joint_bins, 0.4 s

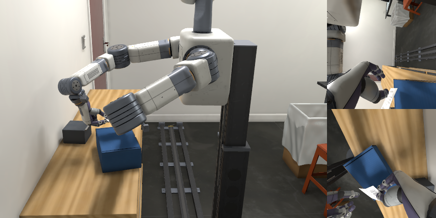R joints 81 2 -99 63 100 -106 28, 446 -20 183, -76 -53 -37, 30 21 -93, 0, tips 15 39 124, 24 49 125, 6 50 125, -10 42 56, -22 42 51. L joints 74 45 -109 128 -96 10 107, 335 -38 180, 41 -59 -70, 64 73 -24, 31, tips 15 -24 125, 24 -70 125, 6 -70 125, -10 -40 66, -22 -39 60. Torso joints 795. Base. Camera 218 1297 730, -2 -94 -35, -100 1 1

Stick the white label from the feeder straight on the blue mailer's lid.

126 123 125 116 135 129 152 0 128 128 128 128 128 128 128 128 128 128 128 128 128 128 128 129 128 128 127 133 125 136 82 128 128 128 128 128 128 128 128 128 128 128 128 128 128 128 128 128 128 128
